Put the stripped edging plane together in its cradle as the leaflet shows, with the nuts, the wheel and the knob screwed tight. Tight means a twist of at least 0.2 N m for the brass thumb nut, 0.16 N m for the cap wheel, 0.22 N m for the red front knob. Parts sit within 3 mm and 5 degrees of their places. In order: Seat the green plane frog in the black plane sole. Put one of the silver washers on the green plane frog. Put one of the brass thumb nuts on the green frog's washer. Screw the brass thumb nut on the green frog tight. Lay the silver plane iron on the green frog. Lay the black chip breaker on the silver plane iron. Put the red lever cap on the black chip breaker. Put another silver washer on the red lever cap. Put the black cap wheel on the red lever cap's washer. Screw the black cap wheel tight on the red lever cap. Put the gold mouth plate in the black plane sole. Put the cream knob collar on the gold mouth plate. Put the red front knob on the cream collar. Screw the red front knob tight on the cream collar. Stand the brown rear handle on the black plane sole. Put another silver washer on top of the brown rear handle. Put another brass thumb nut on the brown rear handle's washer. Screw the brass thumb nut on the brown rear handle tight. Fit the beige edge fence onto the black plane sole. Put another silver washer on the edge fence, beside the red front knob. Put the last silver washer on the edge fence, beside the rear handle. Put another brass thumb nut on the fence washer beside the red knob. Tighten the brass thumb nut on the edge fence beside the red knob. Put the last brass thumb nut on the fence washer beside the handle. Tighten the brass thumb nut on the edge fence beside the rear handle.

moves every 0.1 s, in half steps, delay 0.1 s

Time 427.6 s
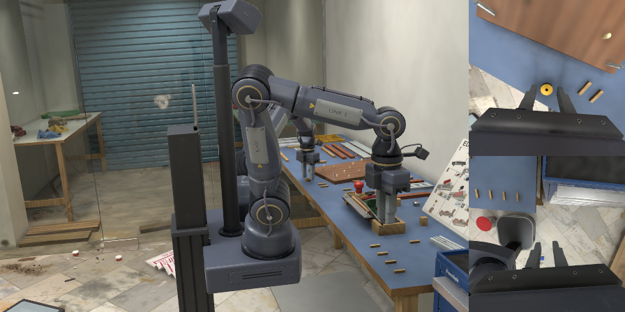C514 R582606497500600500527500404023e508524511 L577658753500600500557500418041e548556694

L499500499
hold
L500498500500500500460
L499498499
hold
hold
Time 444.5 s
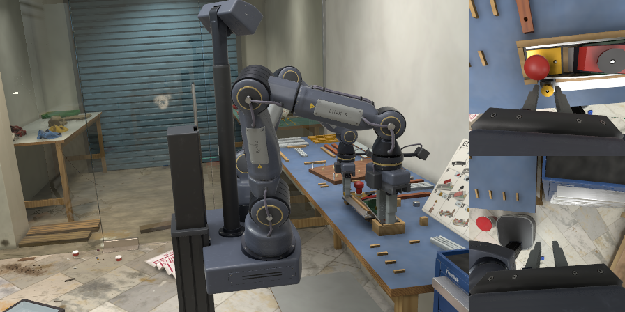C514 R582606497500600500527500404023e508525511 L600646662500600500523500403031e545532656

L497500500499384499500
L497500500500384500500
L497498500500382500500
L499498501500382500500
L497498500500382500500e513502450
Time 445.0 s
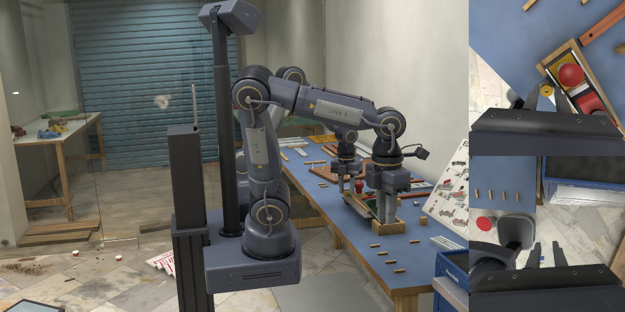C514 R582606496500600500527500404023e508525511 L600646662500600500592500460031e547531647

L499500499500384500500
L499500499500390500491
L499500501500432500500
L499498501500482500500
L499498501500544500500
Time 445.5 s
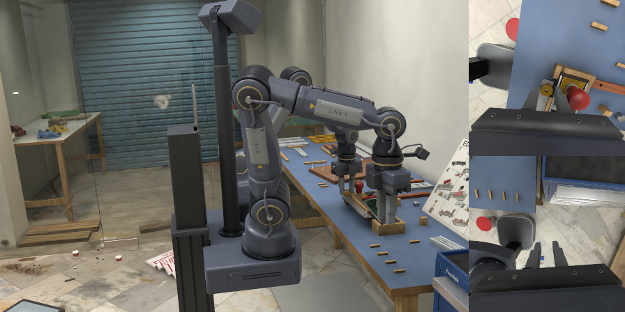C514 R582606496500600500527500404023e508525511 L600646662499600500596501527025e549532638

L499498501499590499500
L499498501499614499494
L499498501501620499500
L499498501501620499500
L499498501500618500500
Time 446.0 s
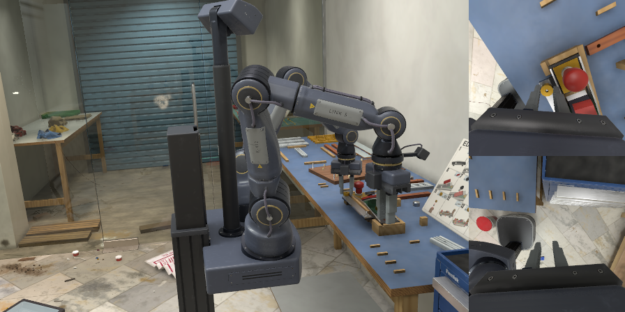C514 R582606496500600500527500404023e508525511 L600646662500600500581500442025e546531649

L499498501500616500500
L499498501500616500500
L499498501500616500500
L499498501500616500500
L499498501500616500500
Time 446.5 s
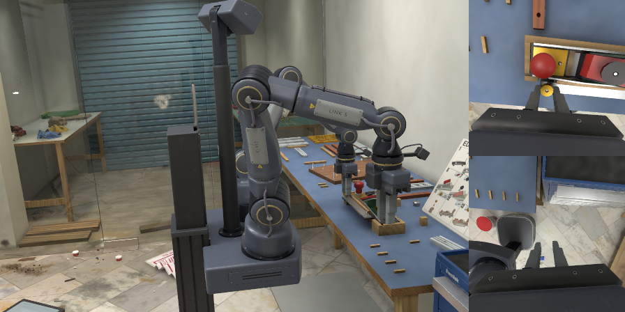C514 R582606496500600500527500404023e508525511 L600646662500600500491500400025e544532659

L499498501501616499500
L499498501501616499500
L500498500500618500500
L500498500500618500500
L500498500500618500500e497506521
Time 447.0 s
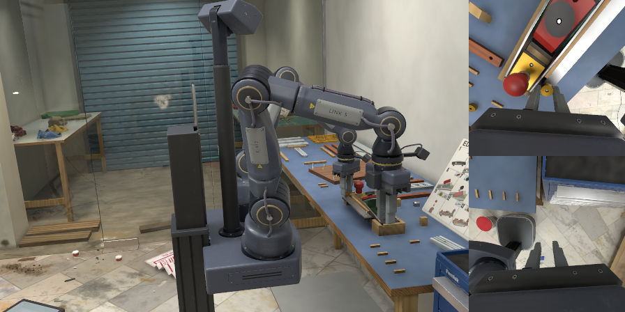C514 R582606497500600500527500404023e508525511 L600646662500600500406500466025e543534667

L499498501500620500500
L499498501501618499500
L499498501500616500500
L499498501500618500500
L499498501500616500500
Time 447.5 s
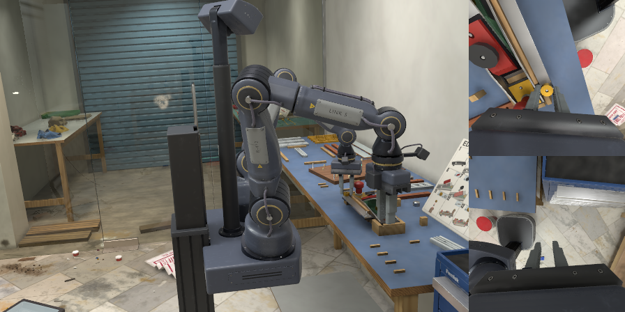C514 R582606497500600500527500404023e508525511 L600646662500600500417500556025e542536673

L499498501501610499500
L499498501501570499500
L499498501500528500500
hold
hold
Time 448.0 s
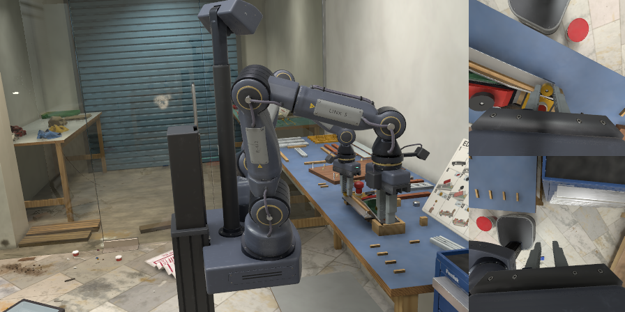C514 R582606496500600500527500404023e508525511 L600646662500600500457500590025e541538676

L499498501500496500514
L499498501500488500506
L499498501501450499500
L497500500500408500500
L497500497499386499500
L499498499499382499500
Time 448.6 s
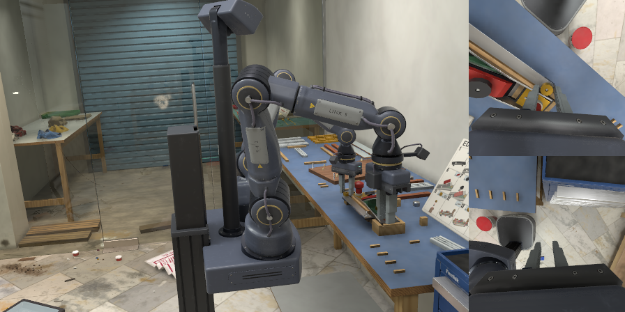C514 R582606497500600500527500404023e508525511 L600646662500600500423500564031e542536673

L497498500500382500500
L497498500500384500500
L499500499500382500500
L499500499500382500500
L497500500500380500500e507492466
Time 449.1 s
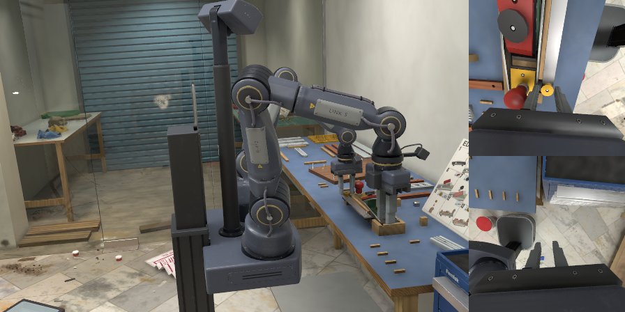C514 R582606497500600500527500404023e508525511 L600646662500600500410500457031e543534667

L497498500500380500500
L497498500499382499500
L499498501499384499500
L497500500500382500500
L499500499500382500500
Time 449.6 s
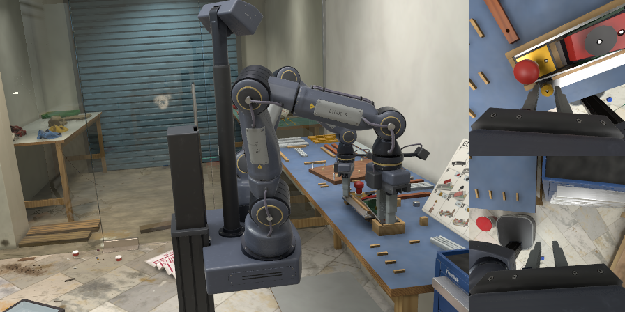C514 R582606497500600500527500404023e508525511 L600646662500600500481500402031e544532659

L499498499500382500500
L499498501499388499500
L499498501499386499500e511498458
L497500500500382500500
L499498499500384500500
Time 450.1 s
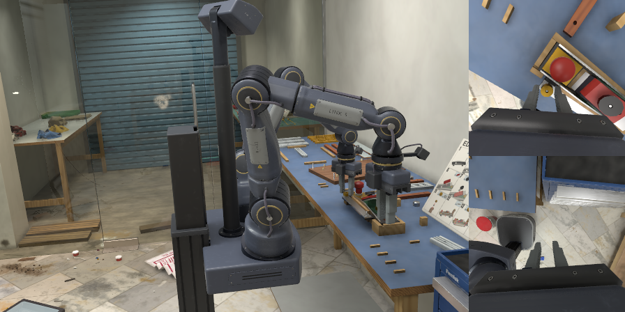C514 R582606497500600500527500404023e508525511 L600646662500600500575500434031e547531648

L497500500499384499500
L499500501499382499500
L497500500500392500490
L499498501500430500500
L497498500500482500500
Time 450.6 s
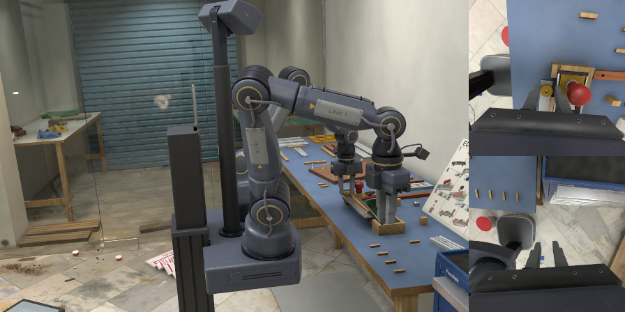C514 R582606496500600500527500404023e508525511 L600646662500600501596500526030e549532638

L499500501500544500500
L499500501500590500500
L499500501500612500494
L499500501500618500500
L499500501500618500500
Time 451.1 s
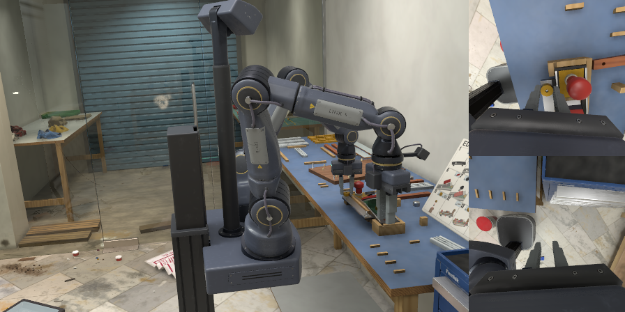C514 R582606496500600500527500404023e508525511 L600646662500600500592500460025e547531647

L499500501500618500500
L499500501500618500500
L499500501500616500500
L499498501500616500500
L499498501500616500500
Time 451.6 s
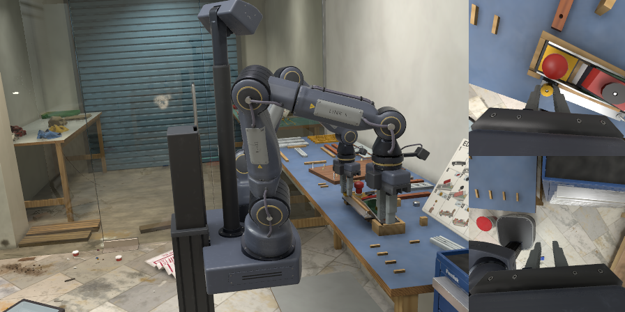C514 R582606496500600500527500404023e508525511 L600646662500600500523500403025e545532657

L499498501500618500500
L499498501500618500500
L499498501500618500500
L499498501500618500500
L499498501500616500500
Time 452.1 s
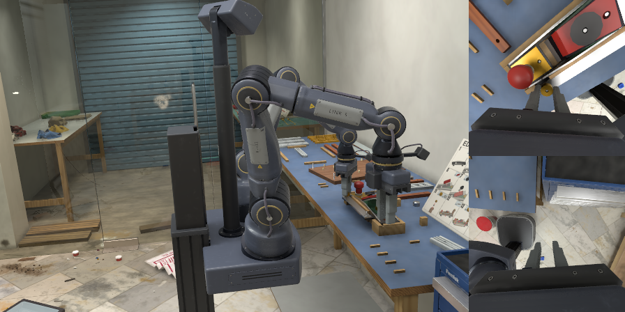C514 R582606496500600500527500404023e508525511 L600646662500600500428500431025e543534665

L499498501500620500500
L499498501500616500500e495506520
L499498501500618500500
L499498501500616500500
L499498501500616500500
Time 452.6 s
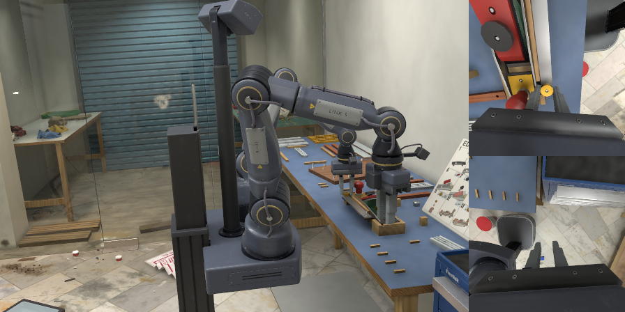C514 R582606496500600500527500404023e508525511 L600646662500600500404500528025e542536672

L499498501501616499500
L499498501501612499500
L499498501500572500500
L499498501500530500500
hold
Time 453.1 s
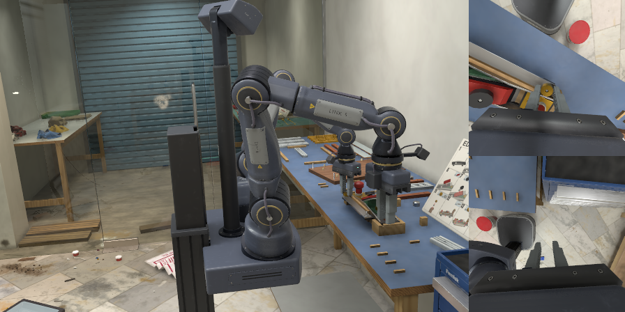C514 R582606497500600500527500404023e508525511 L600646662500600500456500590025e541538676

hold
L499498501500498500515
L499498501500488500506
L499498501500450500500
L499498501500408500500
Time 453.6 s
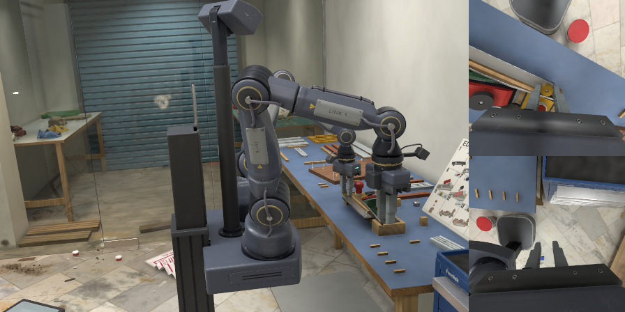C514 R582606497500600500527500404023e508525511 L600646662500600500438500579031e541537676

L497498500499386499500
L499500499499380499500
L499500499500380500500
L497500500500380500500
L497498500500384500500
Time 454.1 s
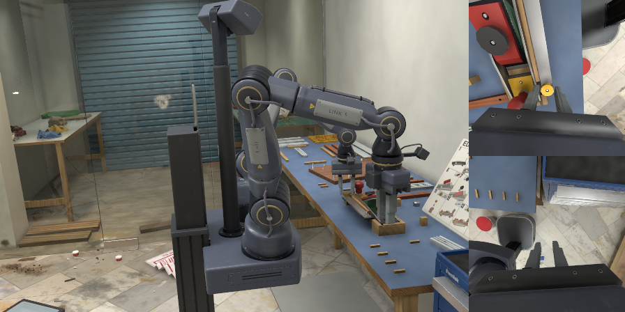C514 R582606497500600500527500404023e508525511 L600646662500600500400500496031e542535670

L497498500500384500500
L499498499500384500500
L499500499500382500500e508490464
L497500500500384500500
L497498500499382499500
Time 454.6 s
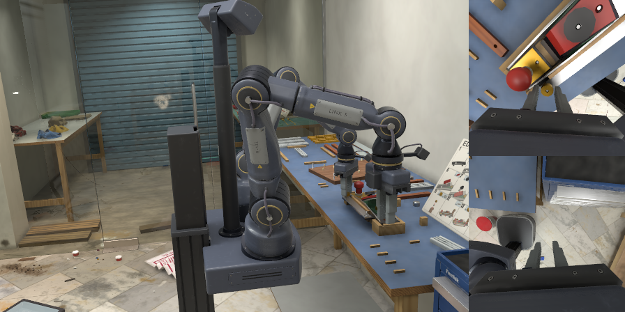C514 R582606497500600500527500404023e508525511 L600646662500600500452500412031e544533662

L497498500499382499500
L497500500500382500500
L500500500499384501500
L500498500500382500500
L497498500500384500500
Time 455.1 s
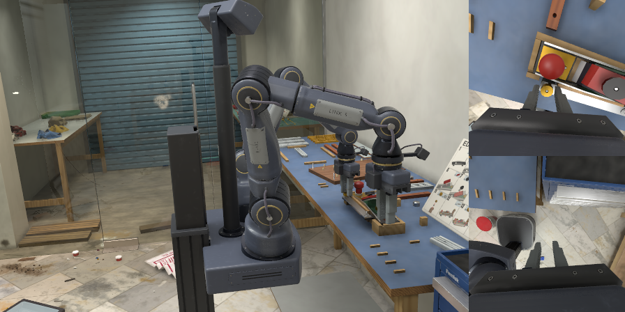C514 R582606497500600500527500404023e508525511 L600646662500600500551500414031e546532654

L497500500500382500500
L499500501499384499500
L499500501499384499500e513502453
L497498500500382500500
L497498500500392500490
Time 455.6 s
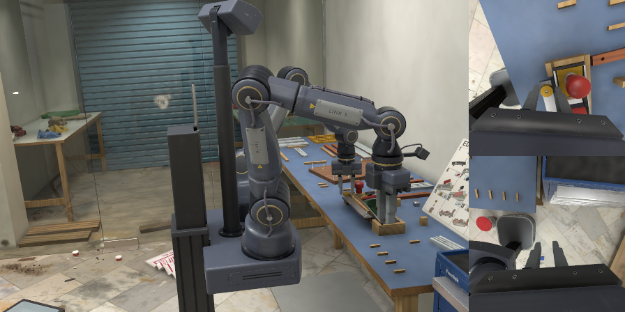C514 R582606497500600500527500404023e508525511 L600646662500600500600500500031e549532642

L497498500500430500500
L497500500500480500500
L497500500500544500500
L499500501500590500500
L499498501500614500500
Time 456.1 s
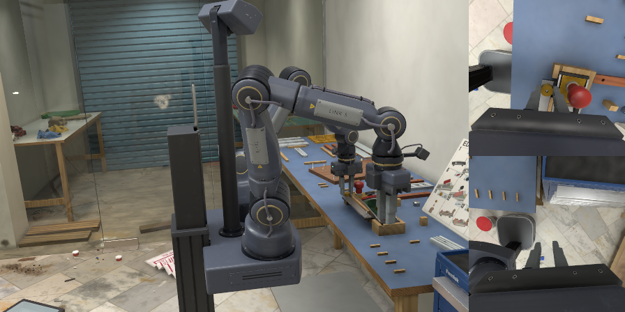C514 R582606496500600500527500404023e508525511 L600646662500600500599500489024e549532642

L499498501500616500500
L499498501500616500496
L499498501500616500500
L499498501500616500500
L499498501500616500500
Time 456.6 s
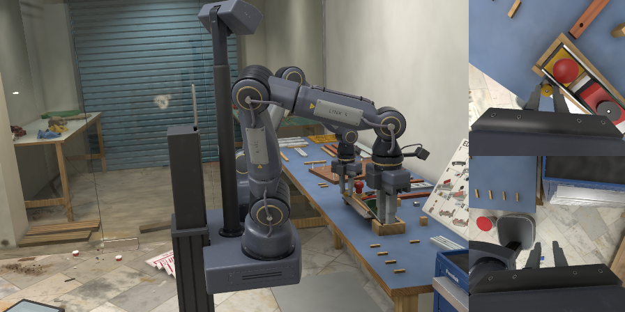C514 R582606496500600500527500404023e508525511 L600646662500600500551500414024e546532653

L499498501500616500500
L499498501500614500500
L499498501500618500500
L499498501500618500500
L499498501500616500500
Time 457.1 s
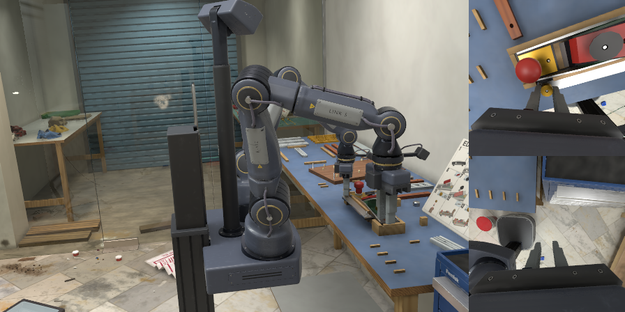C514 R582606496500600500527500404023e508525511 L600646662500600500453500412024e544533662

L499498501500620500500
L499498501500616500500
L499498501500616500500
L499498501500618500500
L499498501500620500500
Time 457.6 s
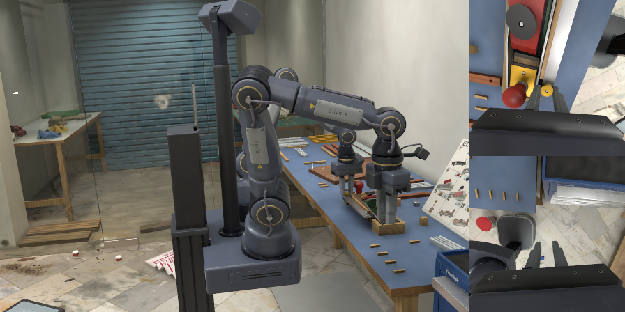C514 R582606496500600500527500404023e508525511 L600646662500600500400500497024e542535670

L499498501500618500500
L499498501500618500500
L499498501500618500500
L499498501501610499500
L499498501501570499500
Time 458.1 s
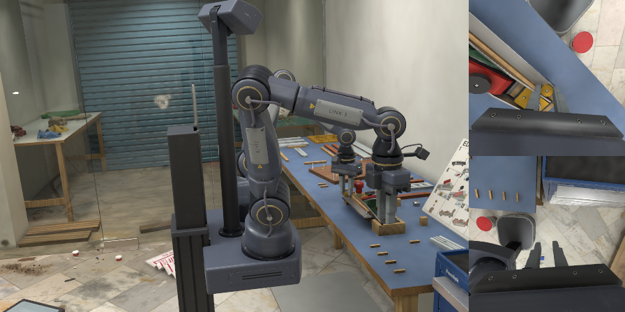C514 R582606497500600500527500404023e508525511 L600646662500600500445500583024e541538676

L499498501500530500500
hold
hold
L499498501500498500515
L499498501500488500507e501494490
L499498501500450500500
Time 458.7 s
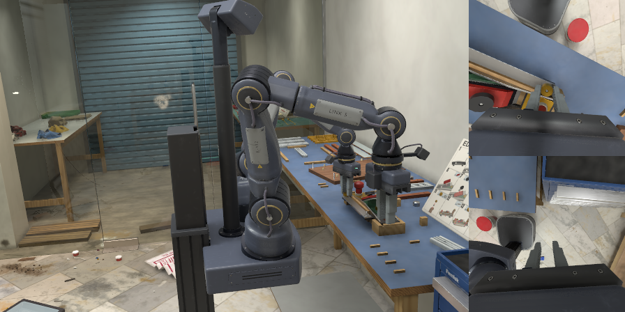C514 R582606497500600500527500404023e508525511 L600646662500600500456500590025e541538677

L499498499500408500500
L499500499500384500500
L499500499499382499500
L497498500499382499500
L497498500500382500500
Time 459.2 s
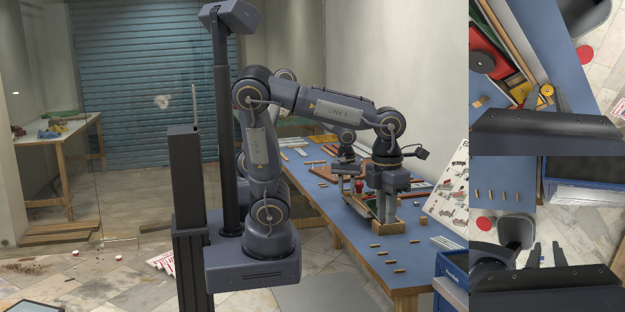C514 R582606497500600500527500404023e508525511 L600646662500600500404500529031e542535671

L497498500500380500500
L499500499500382500500
L497498500500384500500
L497498500500382500500
L497498500500380500500
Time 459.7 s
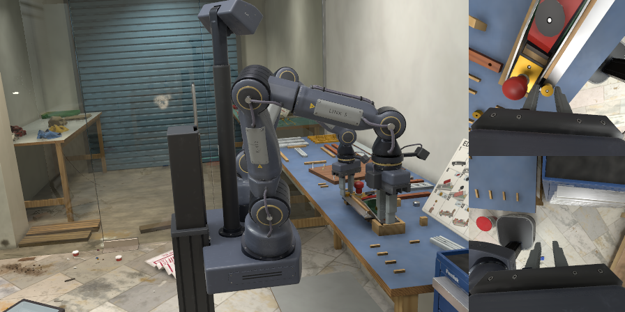C514 R582606497500600500527500404023e508525511 L600646662500600500436500424031e543533664

L499500499500384500500
L500500500499384499500
L497500500499384499500
L497500500500384500500e509496460
L497498500500384500500
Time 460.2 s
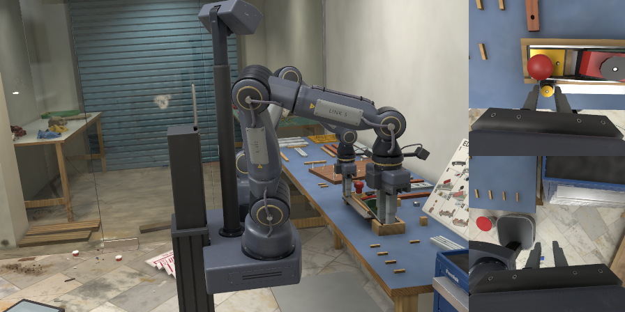C514 R582606497500600500527500404023e508525511 L600646662500600500523500403031e545532656

L500498500499384499500
L497498500499384499500
L497500500500384500500
L497500500500382500500
L499500501499384499500
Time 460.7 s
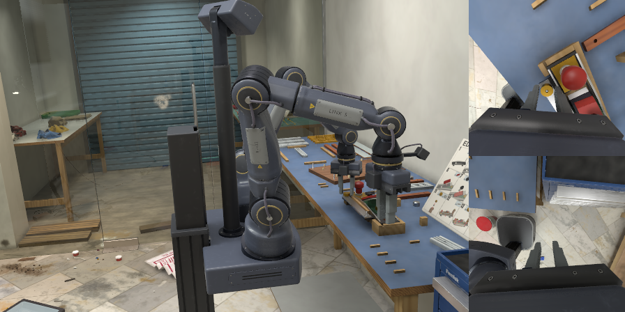C514 R582606497500600500527500404023e508525511 L600646662500600501595500469031e548532645

L499498501499390499492
L497498500500432500500
L499498499500482500500
L497500500500542500500
L499500501500586500496
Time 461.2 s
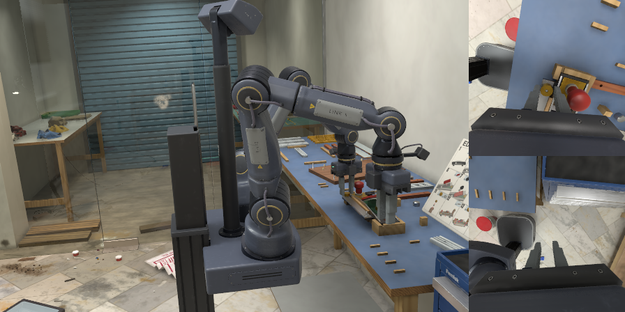C514 R582606496500600500527500404023e508525511 L600646662500600500598500519025e549532641

L499500501500608500500
L499500501500612500495
L499500501500612500500e492500536
L499500501500612500500
L499500501500612500500
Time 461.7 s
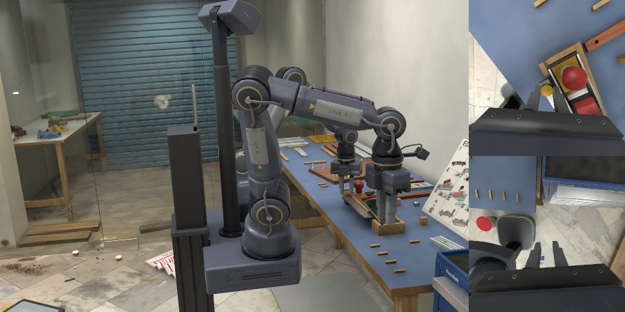C514 R582606496500600500527500404023e508525511 L600646662500600500578500437024e546532651

L499500501500612500500
L499500501500610500500
L499500501500610500500
L499500501500614500500
L499500501500612500500
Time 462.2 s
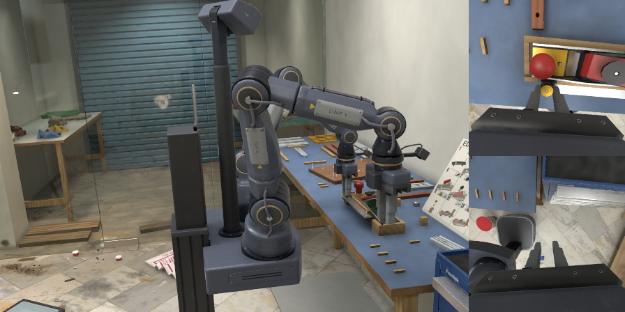C514 R582606496500600500527500404023e508525511 L600646662500600500481500402024e544533660

L499500501500614500500
L499500501500612500500
L499500501501612499500
L499500501500612497500
L499500501500612500500
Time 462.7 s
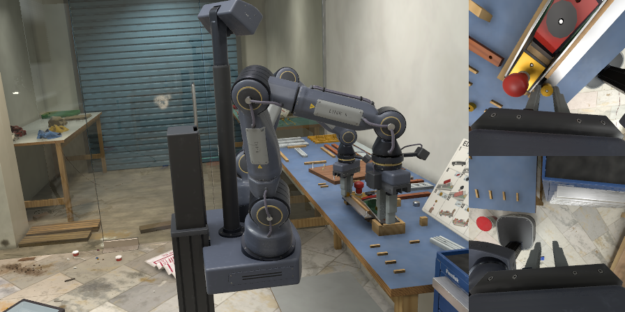C514 R582606496500600500527500404023e508525511 L600646662500600500411500454024e543534668

L499498501500608500500
L500498500500584500500
L500498500501556499500
L499498499501542499500
L499500499499538499500
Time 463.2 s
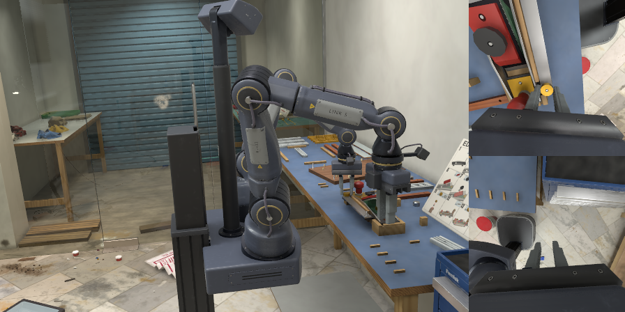C514 R582606497500600500527500404023e508525511 L600646662500600501403500526025e542536672

L497500500499536499500
L499500501500540500500
L499500501500566500500
L497500500500588500500
L497498500500488500500
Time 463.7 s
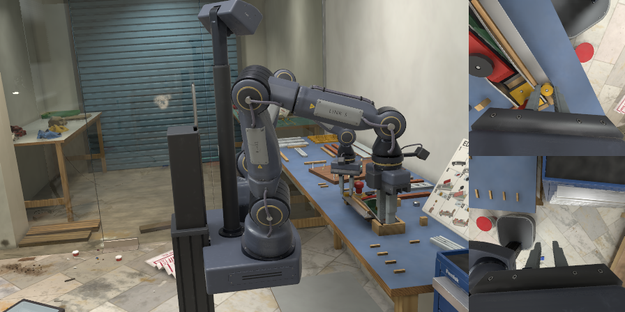C514 R582606497500600500527500404023e508525511 L600646662500600500430500572026e541537676

hold
hold
hold
hold
L499498501500540500492
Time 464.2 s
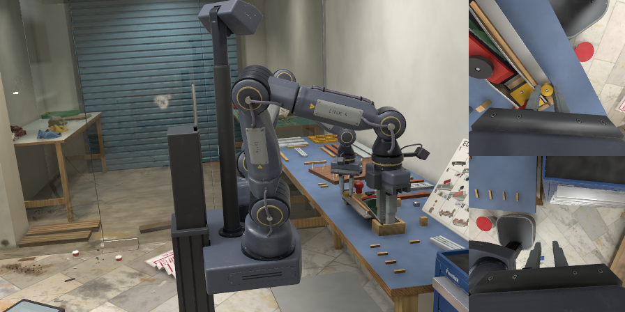C514 R582606497500600500527500404023e508525511 L600646662500600500416500554024e541537674

L497498500501572499500
L497500500501560499500
hold
hold
hold
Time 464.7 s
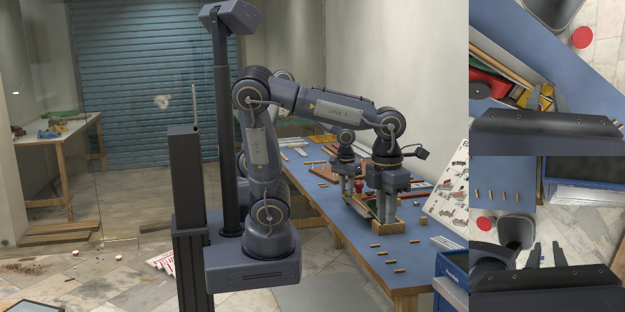C514 R582606497500600500527500404023e508525511 L600646662501600500439500579025e541538676

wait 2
L497500500501530501500
L497500500501554501500
L499500501500544500500
hold
L499498501500504500500
